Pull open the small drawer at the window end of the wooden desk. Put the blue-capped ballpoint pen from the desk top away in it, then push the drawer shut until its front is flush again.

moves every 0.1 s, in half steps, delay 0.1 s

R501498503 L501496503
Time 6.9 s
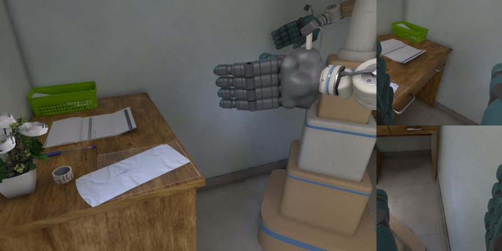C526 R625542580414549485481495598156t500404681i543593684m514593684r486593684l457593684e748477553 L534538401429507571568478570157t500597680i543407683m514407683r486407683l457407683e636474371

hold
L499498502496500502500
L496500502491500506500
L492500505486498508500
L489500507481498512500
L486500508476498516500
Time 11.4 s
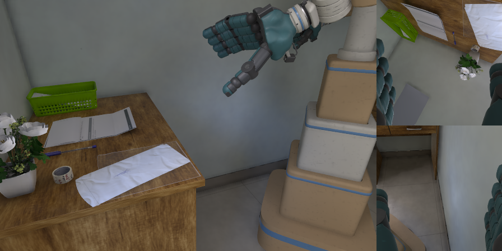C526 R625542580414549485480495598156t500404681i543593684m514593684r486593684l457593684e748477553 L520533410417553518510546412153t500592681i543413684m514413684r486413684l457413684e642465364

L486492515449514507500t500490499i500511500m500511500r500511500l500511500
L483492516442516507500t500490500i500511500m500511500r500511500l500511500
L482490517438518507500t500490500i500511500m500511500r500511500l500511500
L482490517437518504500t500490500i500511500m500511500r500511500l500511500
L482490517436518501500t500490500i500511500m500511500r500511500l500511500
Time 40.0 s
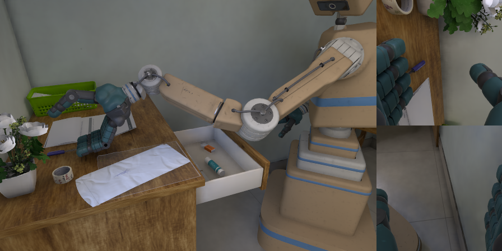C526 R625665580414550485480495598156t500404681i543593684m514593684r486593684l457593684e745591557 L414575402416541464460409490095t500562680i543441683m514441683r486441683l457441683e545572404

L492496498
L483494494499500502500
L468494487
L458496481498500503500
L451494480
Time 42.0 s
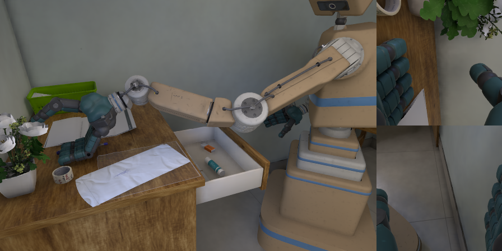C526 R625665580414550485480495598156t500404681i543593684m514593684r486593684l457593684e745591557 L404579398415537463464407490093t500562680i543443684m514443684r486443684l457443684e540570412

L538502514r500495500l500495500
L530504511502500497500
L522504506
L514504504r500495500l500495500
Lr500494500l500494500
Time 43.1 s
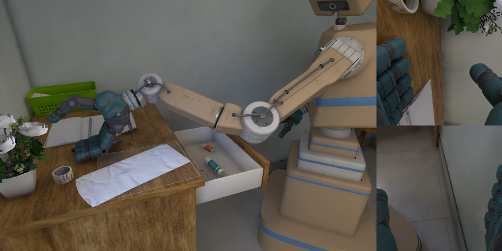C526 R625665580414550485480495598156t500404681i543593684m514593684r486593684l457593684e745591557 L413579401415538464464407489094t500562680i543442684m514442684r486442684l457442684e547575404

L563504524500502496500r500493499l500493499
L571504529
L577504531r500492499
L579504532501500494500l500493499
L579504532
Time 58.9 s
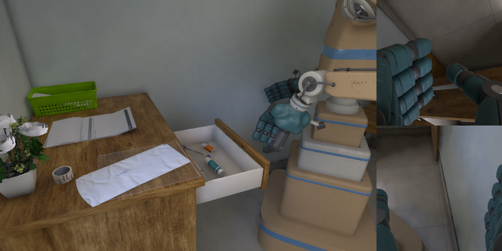C526 R625622580414549485480496598156t500404681i543593684m514593684r486593684l457593684e747555555 L568612436465589527481522404021t500525680i543478684m514478684r486478684l457478684e645532359

L518528436485466540500
L509522440482466538500
L502518447479466534500
L496516460480470530500
L495512474485478521500
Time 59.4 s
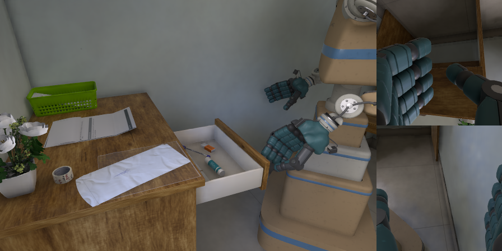C526 R625622580414549485480496598156t500404681i543593684m514593684r486593684l457593684e747555555 L571619419431573501505507400021t500525680i543478684m514478684r486478684l457478684e688542391

L495508485490486513500
hold
hold
L498500499499500502500
hold
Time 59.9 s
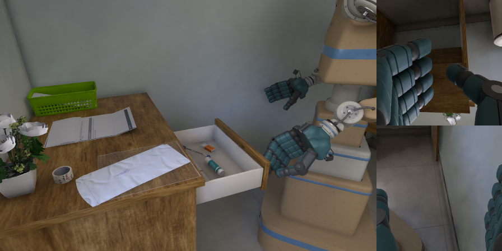C526 R625622580414549485480496598156t500404681i543593684m514593684r486593684l457593684e747555555 L570621415425564488516500401021t500525680i543478684m514478684r486478684l457478684e695547406

hold
L489498495
L478498494
L470498491
L471498490
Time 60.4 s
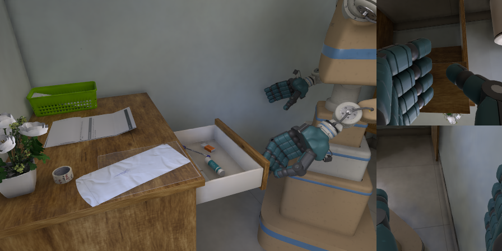C526 R625622580414549485480496598156t500404681i543593684m514593684r486593684l457593684e747555555 L569621414424564488516500401021t500525680i543478684m514478684r486478684l457478684e692548403

L476498490
L484500492
L486500496
L486498496
L483498494500498500500
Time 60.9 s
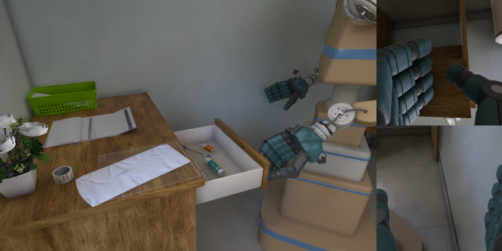C526 R625622580414549485480496598156t500404681i543593684m514593684r486593684l457593684e747555555 L563621412424564488516500401021t500525680i543478684m514478684r486478684l457478684e686550396

L478498494
L474498493501498503500
L469500493500498504500
L464500490500496504500
L460498489500496504500l500501500
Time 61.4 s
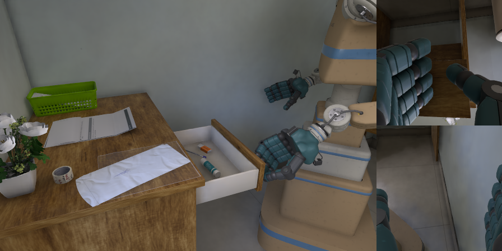C526 R625622580414549485480496598156t500404681i543593684m514593684r486593684l457593684e747555555 L558621410423562487516500401021t500525680i543478684m514478684r486478684l457478684e681551392

L453498485500496504500
L447498484500496504500
L440500483500496504500
L437500480499496506500
L432500477498494508500
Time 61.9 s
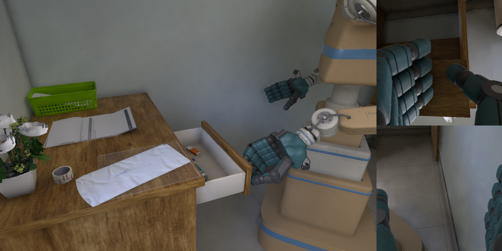C526 R625622580414549485480496598156t500404681i543593684m514593684r486593684l457593684e747555555 L547621406421559485518500402021t500525680i543478684m514478684r486478684l457478684e670554385

L427500477499494509500
L426500476499494509500
L426498476498494508500
L427498477499496506500l500502499
L434498478499496506500
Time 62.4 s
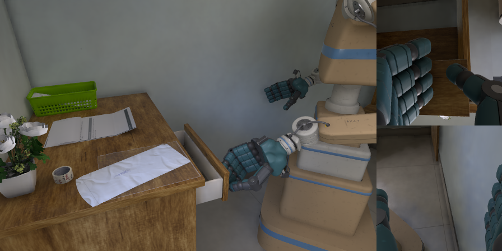C526 R625622580414549485480496598156t500404681i543593684m514593684r486593684l457593684e747555555 L529622400417553481522500402021t500525680i543478684m514478684r486478684l457478684e654559381

L440498480500496504500
L445496483501494503500
L449496483501496503500
L455496485499496502500
L461496488
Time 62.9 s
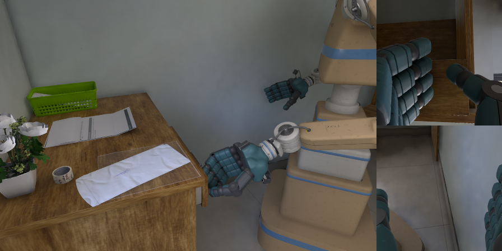C526 R625622580414549485480496598156t500404681i543593684m514593684r486593684l457593684e747555555 L514622395415549479524500403021t500525680i543478683m514478683r486478683l457478683e641561379

L467496489500496500500
L468496490
L471496490
L476496493502498501500
L483496494
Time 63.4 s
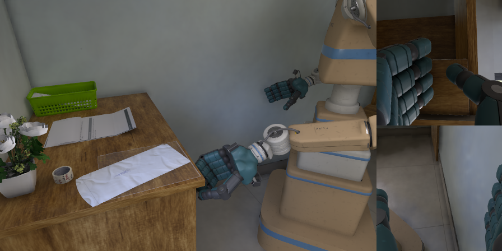C526 R625622580414549485480496598156t500404681i543593684m514593684r486593684l457593684e747555555 L506622392415548478525499403021t500525680i543478683m514478683r486478683l457478683e633561379

L488496497
hold
hold
hold
L502494501t500504500i500497500m500497500r500497500l500498500
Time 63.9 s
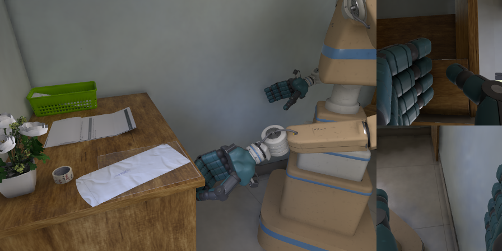C526 R625622580414549485480496598156t500404681i543593684m514593684r486593684l457593684e747555555 L504622392415548478525500403021t500525680i543478683m514478683r486478683l457478683e632561379

L515492507
L539490512501496498500t500509500i500492500m500492500r500492500l500492500
L561484516t500513500i500487500m500487500r500487500l500487500
L575472515t500517500i500484500m500484500r500484500l500484500
L582464512t500519500i500482500m500482500r500482500l500482500
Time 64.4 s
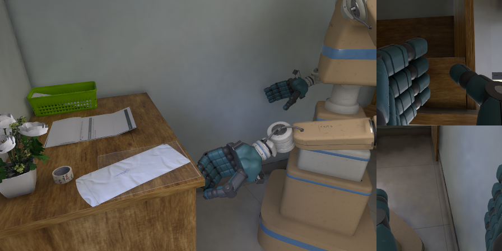C526 R625622580414549485480496598156t500404681i543593684m514593684r486593684l457593684e747555555 L511621394416548477527500404036t500532680i543470683m514470683r486470683l457470683e639561379

L585460510t500520500i500482500m500482500r500482500l500482500
L586458508t500518500i500484500m500484500r500484500l500484500
L577460507
L564466506
L545474504
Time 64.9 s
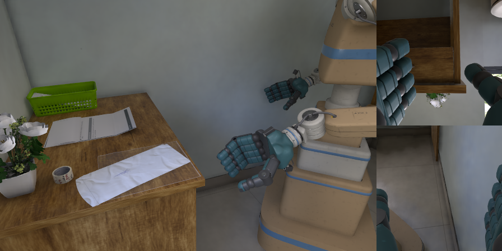C526 R625622580414549485480496598156t500404681i543593684m514593684r486593684l457593684e747555555 L534611396416549477527500404084t500555681i543446684m514446684r486446684l457446684e658551375

L529482502
L513490501
hold
L499498502
hold
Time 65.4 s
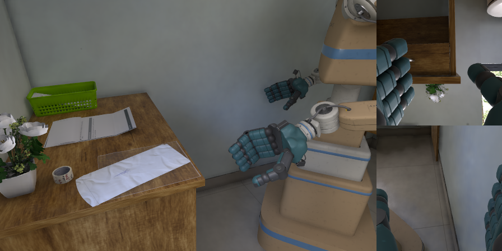C526 R625622580414549485480496598156t500404681i543593684m514593684r486593684l457593684e747555555 L541607397416548477527500404089t500559680i543444684m514444684r486444684l457444684e664547375

hold
hold
L499498502
L499500502
L499500502
hold
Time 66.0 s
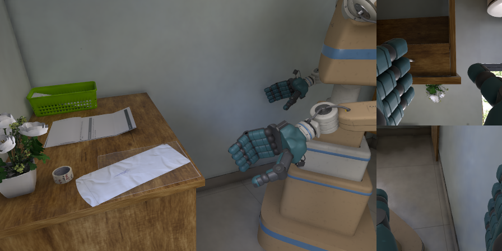C526 R625622580414549485480496598156t500404681i543593684m514593684r486593684l457593684e747555555 L541608397416548477527500404089t500559680i543444684m514444684r486444684l457444684e664547375

hold
hold
hold
hold
hold
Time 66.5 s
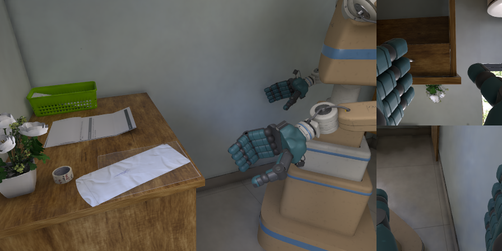C526 R625622580414549485480496598156t500404681i543593684m514593684r486593684l457593684e747555555 L541608397416548477527500404089t500559680i543444684m514444684r486444684l457444684e664547375

hold
hold
hold
hold
hold
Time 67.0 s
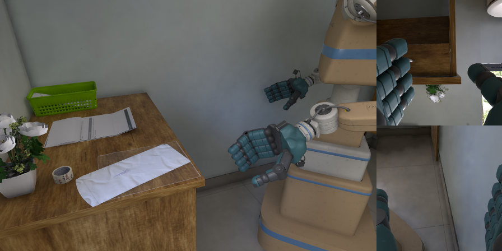C526 R625622580414549485480496598156t500404681i543593684m514593684r486593684l457593684e747555555 L541608397416548477527500404089t500559680i543444684m514444684r486444684l457444684e664547375

done
